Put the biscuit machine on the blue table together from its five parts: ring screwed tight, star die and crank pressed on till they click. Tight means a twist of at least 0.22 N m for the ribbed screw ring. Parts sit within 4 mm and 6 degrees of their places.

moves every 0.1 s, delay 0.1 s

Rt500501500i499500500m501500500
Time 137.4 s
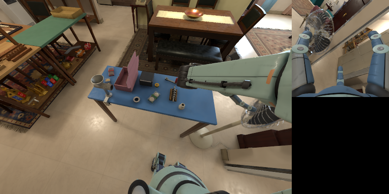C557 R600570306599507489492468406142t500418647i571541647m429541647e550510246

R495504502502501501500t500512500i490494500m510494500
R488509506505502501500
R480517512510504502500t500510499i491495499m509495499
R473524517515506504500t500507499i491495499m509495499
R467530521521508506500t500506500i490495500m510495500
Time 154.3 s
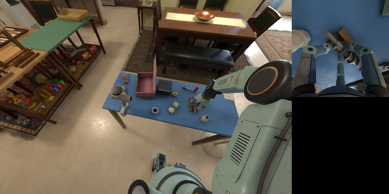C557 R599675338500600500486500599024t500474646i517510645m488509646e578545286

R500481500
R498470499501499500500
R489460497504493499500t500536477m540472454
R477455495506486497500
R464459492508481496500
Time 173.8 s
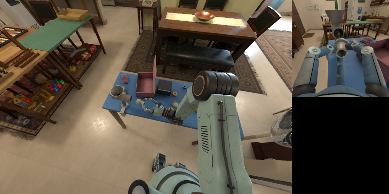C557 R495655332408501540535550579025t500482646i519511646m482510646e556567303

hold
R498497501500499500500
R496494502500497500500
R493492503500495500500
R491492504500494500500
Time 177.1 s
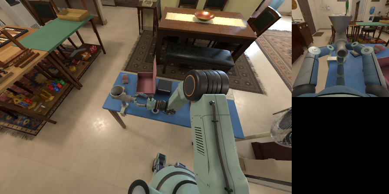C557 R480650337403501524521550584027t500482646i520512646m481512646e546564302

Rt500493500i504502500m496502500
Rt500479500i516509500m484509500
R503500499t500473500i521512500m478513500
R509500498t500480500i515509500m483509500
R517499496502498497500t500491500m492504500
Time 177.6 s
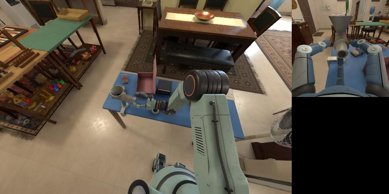C557 R481650337403501524521550584068t500458646i537521647m464521647e547564302

R524498494506495492500i502501500
R527497492513490484500
R526495490520485476500
R523494489523482472500
R521495490524480470500
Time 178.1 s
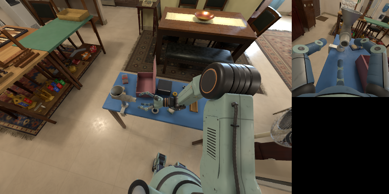C557 R493649332404525510516523596078t500453646i541523647m460523647e555554297

R518496492524479472500
R517497493525477473500
R515498493525476474500
R513500494525475476500
R513502496526474477500
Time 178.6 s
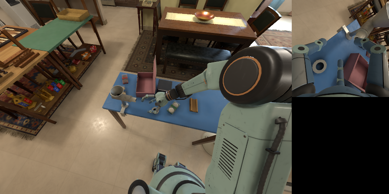C557 R504649328426568497475478594078t500453646i541523647m460523647e553534283

R513503497525473478500
R512504498524471480500
R510507499523470481500
R510510501522468481500
R510511502520467482500
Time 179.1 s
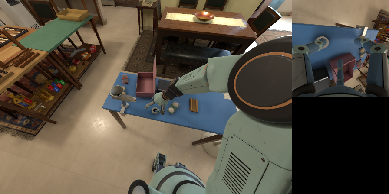C557 R511652327458591503422462550078t500453646i541523647m460523647e548525274

R510513503517465482500
R509514504514463483500
R508517505511462484500
R507520506508462484500
R506522506503464485500
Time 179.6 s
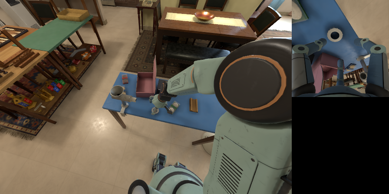C557 R517660330483598509404485478078t500453646i541523647m460523647e543526275

R505523505499466487500
R504521504497473490500
R502518503497479493500
R501514502497486496500
R500510501498492498500
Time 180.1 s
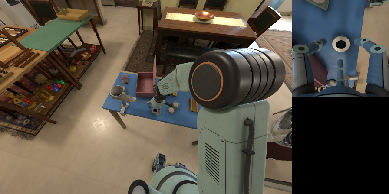C557 R519672332498600502427500432078t500453646i541523647m460523647e537535283

R500505500499496499500
hold
hold
R499502499t500505500i496498500m504498500
R498506498
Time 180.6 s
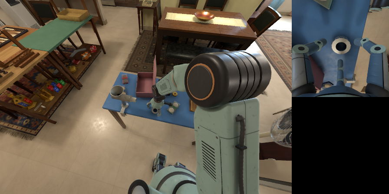C557 R519674332500600500430500428077t500453646i541523647m460523647e536538285

R497511499t500505500i496498500m504497500
R498514499t500505500i496497500m504497500
R500513500t500505500i496497500m505497500
R500508500t500505500i496497500m505498500
R500504500t500505500i496498500m505498500
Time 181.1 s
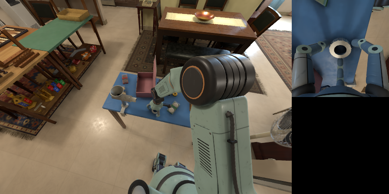C557 R518679331500600500430500428062t500462646i535520647m466519647e535541288

Rt500505500i495498500m505497500
Rt500505500i495498500m505497500
Rt500499500i496498500m501499500
Rt500505499i493496498m507495498
Rt500516494i481489492m521488491
Rt500526489i470483484m532482483
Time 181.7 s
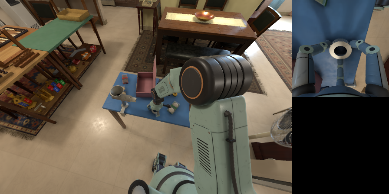C557 R518680331500600500430500428054t500465647i530517647m470517647e535542289

Rt500528488i468481482m534481481
hold
Rt500526489i469481483
R500499500m532480481
R500496500i469482483
R500491499500501500500
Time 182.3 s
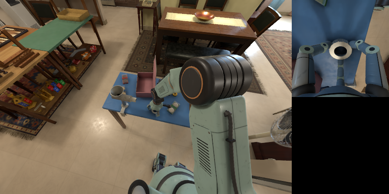C557 R518680331500600500430500428050t500468646i529516646m472517646e535542289

R502481498503505503500
R503471496505511508500
R501459491504517514500
R497451486502522519500
R489449485496525524500m531479482
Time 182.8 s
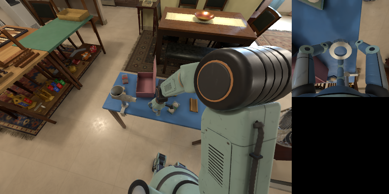C557 R518667329489599506420495440050t500468646i529516646m472517646e540531280

R480453486490525527500
R473460492486523531500
R472471498485521534500
R474484505486519536500
R477493511489518537500
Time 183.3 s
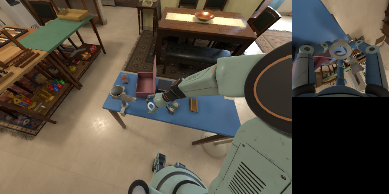C557 R507644324445583505417446483050t500468646i528517646m472517646e549522269

R483502516493518538500
R487509519496519538500
R491514522498519536500
R493516522499518533500
R494515517500515527500
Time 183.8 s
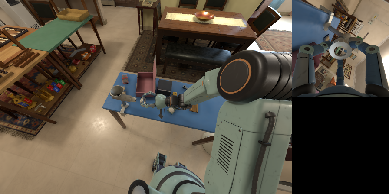C557 R497645332408533522470406513050t500467646i528517646m472517646e556541289

R494513512500512521500
R494508507500508514500
R496504503500505508500
R498502500
hold
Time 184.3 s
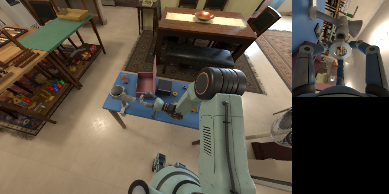C557 R494649339409501540506401516050t500467646i528517646m471517646e555561301

R499500500
hold
hold
hold
R497501498500498500500
R493501497500496500500
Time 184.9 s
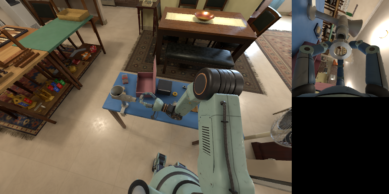C557 R494649339409501541507401516050t500467646i528517646m471517646e554562301

R490502497500495500500
R489502497500494500500
R488502498500493500500
R488502499500493500500
R489501500500494500500
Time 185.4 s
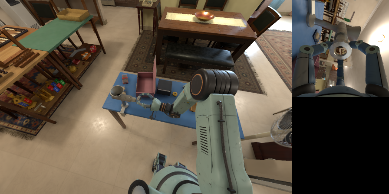C557 R488650337405501531505402517050t500467646i528517646m471517646e552564302

R490500502500494500500
R491499502500495500500
R492500502500497500500
R493500502
R493500502i470482484m531478482
